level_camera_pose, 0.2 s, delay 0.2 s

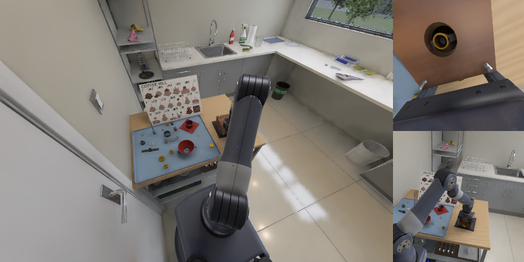R 237 706 589, 1 100 -1, 97 -1 24, 96. Base. Camera 748, 0 76 64, 100 0 0
R559677397501600499597499524096 B500500500

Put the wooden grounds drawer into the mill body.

R559676398501600499597499524108
